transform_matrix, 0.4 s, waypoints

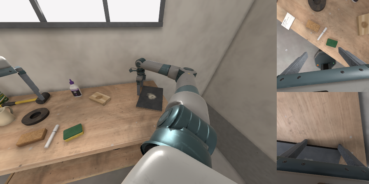R 468 -686 19, 0 0 -100, 32 -95 0, 128. L 603 -33 290, 0 0 -100, 0 -100 0, 128. Camera 102 -76 543, 42 -67 -61, -84 -54 0
right matrix: 0.946 0.324 0.002 0.468 0.324 -0.946 0.001 -0.686 0.002 0.000 -1.000 0.019; gripper: 0.128
left matrix: 1.000 0.000 -0.002 0.603 0.000 -1.000 0.002 -0.033 -0.002 -0.002 -1.000 0.290; gripper: 0.128

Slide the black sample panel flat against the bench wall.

right matrix: 0.985 0.174 0.006 0.454 0.174 -0.985 -0.002 -0.661 0.005 0.003 -1.000 0.069
left matrix: 1.000 0.001 -0.001 0.603 0.001 -1.000 0.001 -0.033 -0.001 -0.001 -1.000 0.290
